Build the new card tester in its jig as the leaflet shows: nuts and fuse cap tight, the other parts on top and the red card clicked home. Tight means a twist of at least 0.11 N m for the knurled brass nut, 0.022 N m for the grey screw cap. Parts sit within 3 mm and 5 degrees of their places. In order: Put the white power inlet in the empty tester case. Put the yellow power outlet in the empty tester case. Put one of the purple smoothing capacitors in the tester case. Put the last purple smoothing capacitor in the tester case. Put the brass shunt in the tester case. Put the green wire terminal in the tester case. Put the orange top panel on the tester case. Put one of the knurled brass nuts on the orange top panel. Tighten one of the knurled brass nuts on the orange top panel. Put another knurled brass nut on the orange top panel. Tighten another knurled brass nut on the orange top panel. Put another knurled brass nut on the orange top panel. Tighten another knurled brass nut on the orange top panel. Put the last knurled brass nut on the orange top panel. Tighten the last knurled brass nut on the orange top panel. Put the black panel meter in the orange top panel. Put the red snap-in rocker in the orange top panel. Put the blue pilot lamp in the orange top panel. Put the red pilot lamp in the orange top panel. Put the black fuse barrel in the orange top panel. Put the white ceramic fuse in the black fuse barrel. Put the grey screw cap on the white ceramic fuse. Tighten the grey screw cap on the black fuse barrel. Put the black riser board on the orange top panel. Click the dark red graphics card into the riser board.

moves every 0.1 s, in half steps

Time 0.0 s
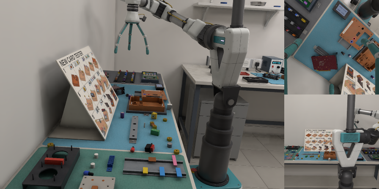C518 R485540570500600500516500401175t500404700i583548700m417548700e527481648

R503498499
R503504499t500506500i495497500m505497500
R504512497t500512500i490494500m510494500
R504530497t500512500i490494500m510494500
R504548497t500511500i491495500m509495500
R503562499t500511500i490495500m510495500
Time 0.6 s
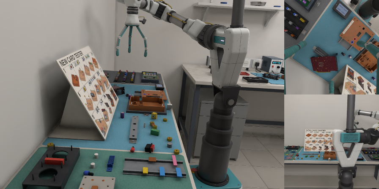C518 R486545570500600500516500401152t500418700i571541700m429541700e526483648

R501568498t500511500i490495500m510495500
R501562498t500511500i491495500m509495500
R504548497t500511500i491494500m509494500
R504528497t500511500i491494500m509494500
Rt500511500i490494500m510494500
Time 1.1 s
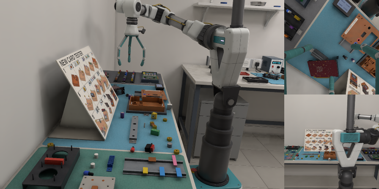C518 R485557570500600500516500401120t500435700i558533700m442533700e525488650

Rt500511500i490494500m510494500
Rt500511500i490494500m510494500
Rt500511500i490494500m510494500
Rt500512500i490494500m510494500
Rt500512500i490494500m510494500
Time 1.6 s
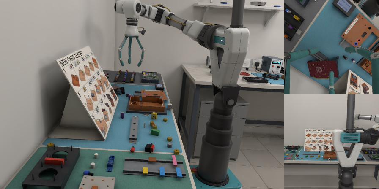C518 R486558570500600500516500401080t500455700i541523700m459523700e525488650

Rt500512500i489494500m511494500
R504496497t500512500i489494500m511494500
Rt500513500i489494500m511494500
Rt500513500i489494500m511494500
R504496497t500506500i489494500m511494500
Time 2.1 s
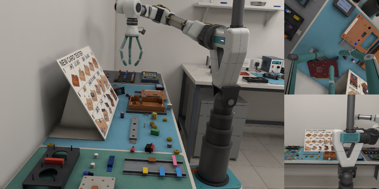C518 R486557570500600500516500401045t500473700i526515700m474515700e525488650

Rt500506500i495497500m505497500
Ri495497500m505497500
Rt500512496i487493495m513493495 B499501500
Rt500506498i492496497m508496497 B493509503
Rt500499501i501501501m499501501 B484521508
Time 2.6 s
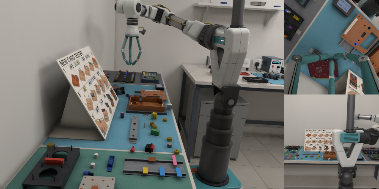C518 R486558570500600499516499401009t500487697i509506696m491506696e526488649

Ri507504503 B474533513
B469539515
Rm498501500 B470538514
B476530511
B486516507
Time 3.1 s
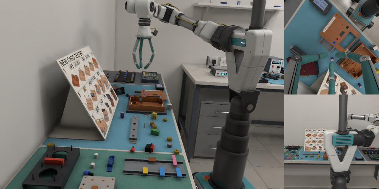C518 R503557546500600501521501402023t500482700i516509699m484509699e537488628

hold
hold
hold
hold
hold
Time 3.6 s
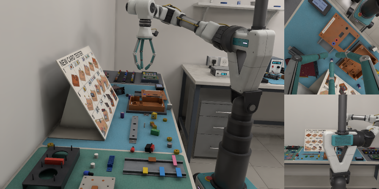C518 R503558549500600499521499402023t500482700i516509699m484509699e539489630

hold
hold
hold
hold
hold
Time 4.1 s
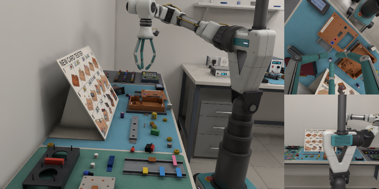C518 R503557546500600500521500402023t500482700i516509699m484509699e538488628

Rt500498499i487492498m499500500
Ri477486490
Rt500498500i477486490
Ri478487487
Ri479488485
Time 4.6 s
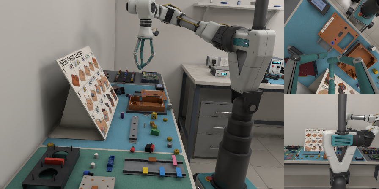C518 R503557547500600500521500402019t500480699i493496690m483509699e538488628

Ri483490486
Ri489494488
Ri493496490
Ri495497491
Ri496498491
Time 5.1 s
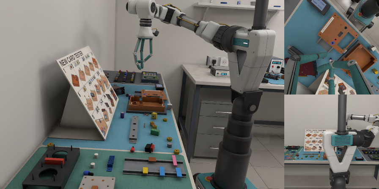C518 R503557547500600500521500402036t500480700i470483669m483510699e538488628

Ri497498491
Ri498499491
Ri498499491
Ri498499491
Ri498499491
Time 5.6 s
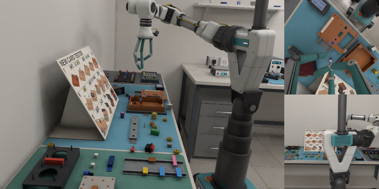C518 R503557547500600500521500402040t500480700i466480654m483510699e538488628

R504498497i498499491
R505498496i499499491
Ri499500492
hold
hold
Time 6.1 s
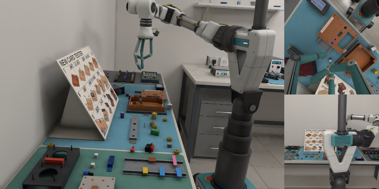C518 R503557547500600500521500402041t500480700i464479640m483510699e538488628

hold
R506484492
R513476484500498500500
R526484468499496497500
R542506450500494496500
R560530428499492493500
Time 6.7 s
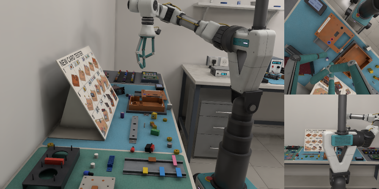C518 R506555544501600500522499403041t500480700i464480640m483509699e537487625

R571548411498490490500
R581556400498488490500e457506435
R585562398497488489500
R586562396497488489500
R584560399496488491500
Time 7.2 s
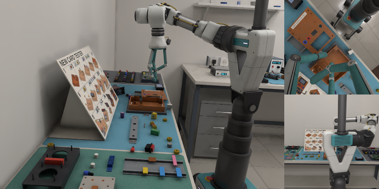C518 R523567522508600499531497405041t500480700i464480640m483509699e527488610

R574554410497490492500
R563548427497492494500
R545546449497494494500
R528542467
R515530485
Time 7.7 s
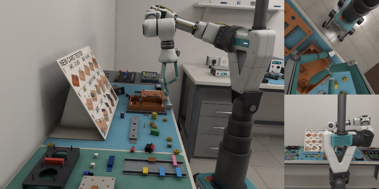C518 R536579507514599498536493407041t500480700i464480640m483509699e520493596

hold
hold
hold
hold
hold
R504512497
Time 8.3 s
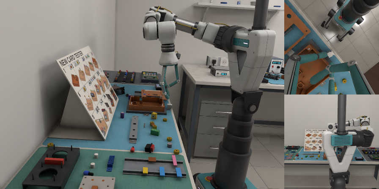C518 R536581507514599498536493407041t500480700i464480640m483509699e520494595

R506524497
R506536497
R506540497
R508540497
R508534497
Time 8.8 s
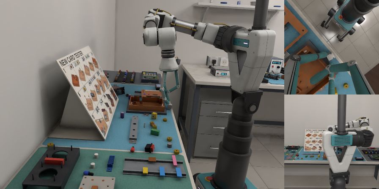C518 R537588506514599498536493407041t500480700i464480640m483509699e519497594

R506526497
R505518498e499506497
hold
R503502499
hold
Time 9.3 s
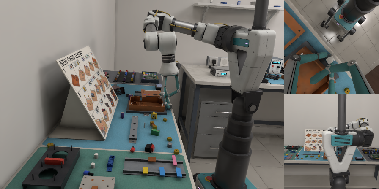C518 R538592506514599498536493407041t500480700i464480640m483509699e518499593

hold
Rt500503501m502499501
hold
Rt500503500
Rt500505499m503498500
Rm503498500
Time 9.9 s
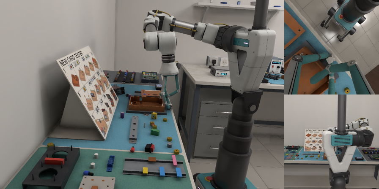C518 R538592506514599498536493407038t500483700i464480640m485509700e518499593

Rt500505499m504498499
Rt500505499m504497499
Rm504496498
Rm503494499
hold
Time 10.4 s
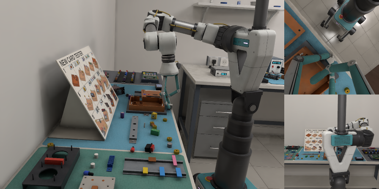C518 R538592506514599498536493407035t500486700i464480640m486510701e518499593

hold
R503494499
R503490499
R503482499
R503476499
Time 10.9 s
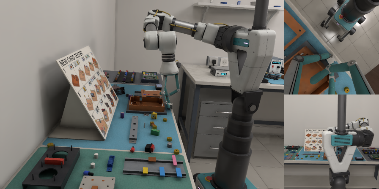C518 R538591506514599498536493407036t500486700i464480640m485509701e518498594

R503476499
R501482498
hold
R502494496
hold
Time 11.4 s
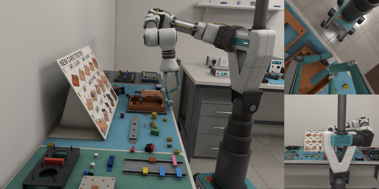C518 R538588506514599498536493407036t500486700i464480640m485509701e519497594

hold
R503498499
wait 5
R503490499
R500478500
R498456499499492502500
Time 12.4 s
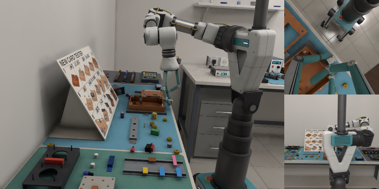C518 R538585506514599498536493407036t500486700i464480640m485509701e519496594

R494442499496480503500
R482438500493458505500
R472446501492438507500
R462462500488414510500
R456478502486398513500e502510517
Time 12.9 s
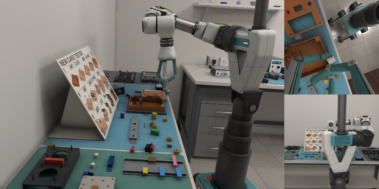C518 R532575507510599496570490430036t500486700i464480640m485509701e520493597

R450490501485388515500e502518522
R449496503486384518500e502520522
R447498502488382519500e501522519
R447498502490380520500e502518517
R448498500494380520500
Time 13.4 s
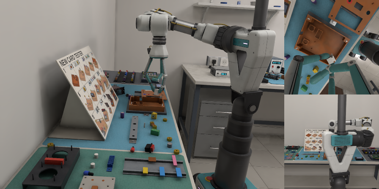C518 R520574507503600492600498509036t500486700i464480640m485509701e521497601

R447498502495380522500
R447498502497380523500
R449498503498380521500
R449498503500382522500
R448498500501382523500e503508511
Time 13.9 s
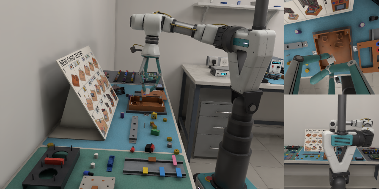C518 R507574508495599489556512582036t500486700i464480640m485509701e521500603

R448498500505382525500
R447498502507382526500
R450500501507384526500
R452504502508390524500
R459516501509406523500
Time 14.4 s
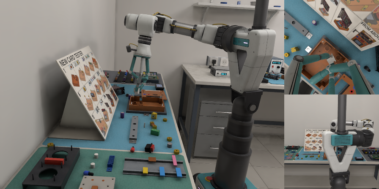C518 R496575508488598486481511598036t500486700i464480640m485509701e521502605

R469528499509426518500
R480538499505450512500
R489534499503470508500
R498524499
hold
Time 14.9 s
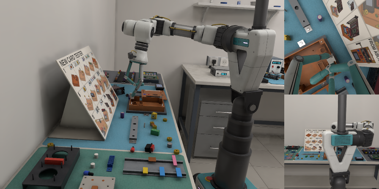C518 R491582508484598485446504584036t500486700i464480640m485509701e521506606

hold
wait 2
R501500498
R501504498501498498500
R501506498
R501508498
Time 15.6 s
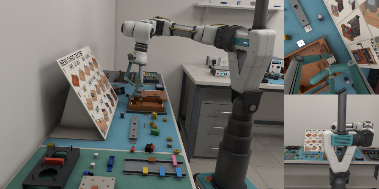C518 R491583508485598485445504583036t500486700i464480640m485509701e521507605

R501506498
R501506498
R501504498
R501504498
R502502501
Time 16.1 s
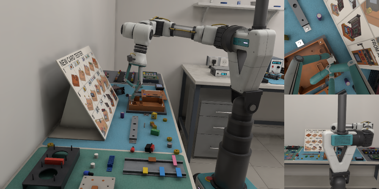C518 R491584508485598485445504583036t500486700i464480640m485509701e521508605

R504502502502500501500
R503500499509500500500
R503500495517500502500e488482462
R502500488522500500500
R502502488524500501500
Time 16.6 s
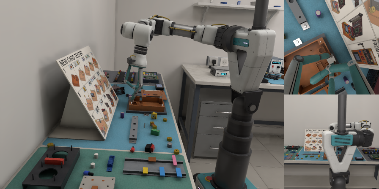C518 R491585508485599494445497583036t500486700i464480640m485509701e519506600

R502502488524500501500
R503502490522500500500
hold
R503498495
R504498497502500501500
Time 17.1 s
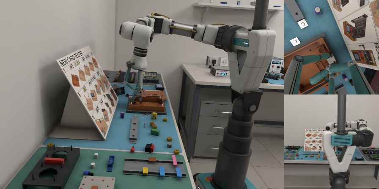C518 R491586507485599506445487582036t500486700i464480640m485509701e517503590

R503498499
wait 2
R503500499
R503502499
R504508497
R501512498
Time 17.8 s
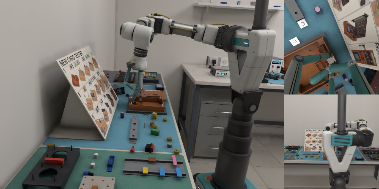C518 R491587507485599506445487582036t500486700i464480640m485509701e517503590

R502514496
R501514498
R503512499
R503508499
R503504499
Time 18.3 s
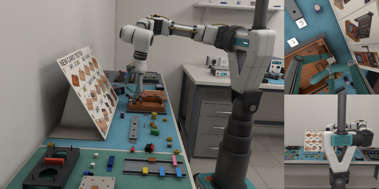C518 R491590507485599506445487582036t500486700i464480640m485509701e516505590

hold
hold
hold
Rt500498499m498501499
hold
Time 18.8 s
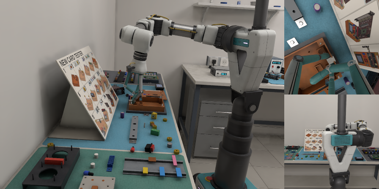C518 R491590507485599506445487582037t500485700i464480640m484509701e516505590

hold
Rt500497500m498501499
Rt500496500
Rm500500499
hold
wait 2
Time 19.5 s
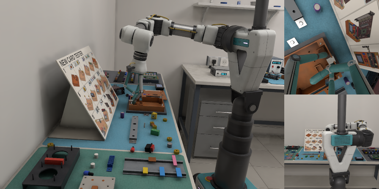C518 R491590507485599506445487582041t500480699i464480640m483510699e516505590

R504486497
R504474497
R505462498
R505462498
hold
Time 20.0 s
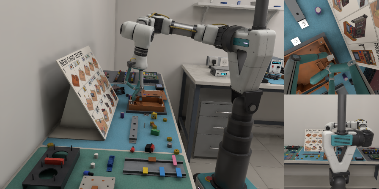C518 R491585507485599506445487582041t500480699i464480640m483510699e517503590

R504486497
hold
hold
hold
R507482495501496498500t500499500i519510533m499500500
R514468487502490496500i555531559
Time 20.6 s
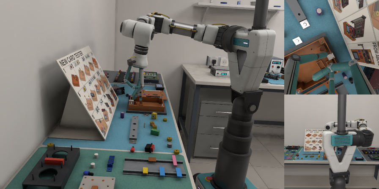C518 R492583507485599506444487582036t500480699i472484660m482510699e517502590

R527464469503476495500
R541470452504460493500i536521525
R560480432504440488500
R574486415504424484500e491500435
R584490404502416483500
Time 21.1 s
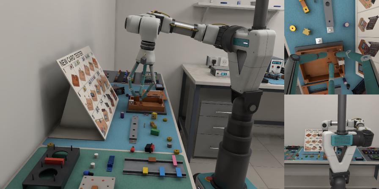C518 R503578494491600504417491554029t500479699i518510699m482510699e516500582

R585490402500414482500
R577494414498424486500
R564500430499436488500
R544512451497456492500
R528520467498472495500
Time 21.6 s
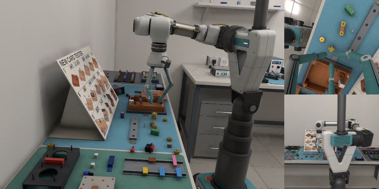C518 R517578478499600501400499509029t500479699i518510699m482510699e515503567

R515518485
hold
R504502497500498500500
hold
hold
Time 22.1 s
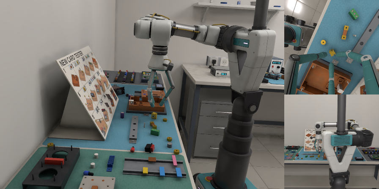C518 R518580477500600501400500504029t500479699i518510699m482510699e515505565

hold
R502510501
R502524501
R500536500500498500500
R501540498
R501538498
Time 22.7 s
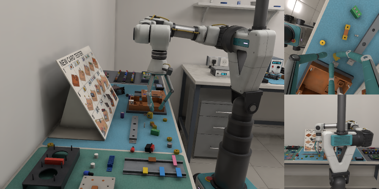C518 R518586477500600501400500504029t500479699i518511699m482510699e514507565

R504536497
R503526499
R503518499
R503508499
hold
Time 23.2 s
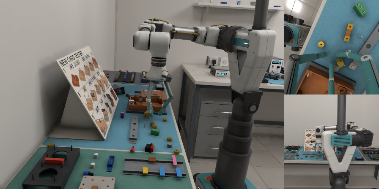C518 R518591477500600501400500503029t500479699i518510699m482510699e514511565

hold
hold
R501488498
R501476498
R502456496
R504446497
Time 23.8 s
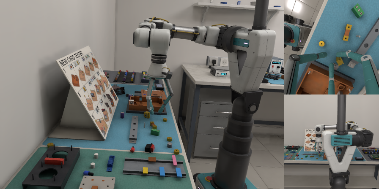C518 R518587477500600501400500504029t500479699i518510699m482510699e514509565

R503446499
R503456499
R503474499
hold
hold
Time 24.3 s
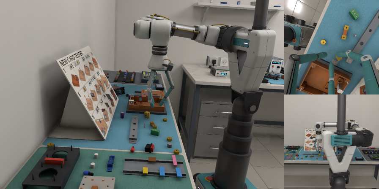C518 R518580477500600501400500504029t500479699i518510699m482510699e514505565

hold
R488486501499502502500
R476480503499506502500
R463488506499510502500
R463508506501510503500
R474514502
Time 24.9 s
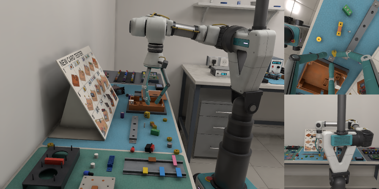C518 R513579478500600500400499508029t500479699i518511699m482510699e515505567

R487510500
hold
R503498499500500500500
R503498499
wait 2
R501510498
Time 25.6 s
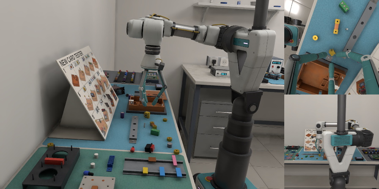C518 R511580478499600501400499509029t500479699i518511699m482510699e514505567

R501524498e499508502
R503536499
R503540499
R503540499
R503536499
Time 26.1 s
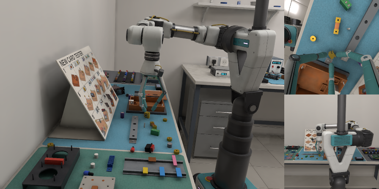C518 R510587478499600501400499509029t500479699i518510699m482510699e514508566

R503526499
R501516498
R503508499
hold
R503500499
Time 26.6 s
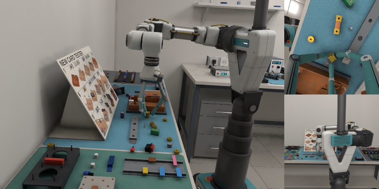C518 R510592478499600501400499509029t500479699i518510699m482510699e514510566

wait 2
Rt500504500i496498500m504498500
hold
Rt500504500i496498500m504498500
Rt500501500i499499500m501499500
Rt500505499i494496498m506496498
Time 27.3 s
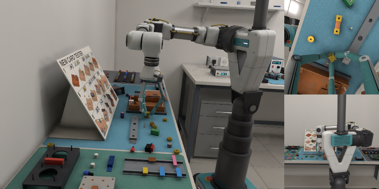C518 R510592478499600501400499509020t500483699i514509699m486508699e514510566

Rt500506498i492495497m509495497
R504496497t500507498i492495497
R504492497
R504486497
R503478499
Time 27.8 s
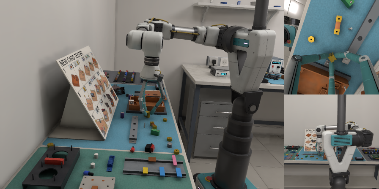C518 R510591478499600501400499509017t500485699i513508699m487508699e514510566

R501476498
R501478498
R501484498
hold
hold
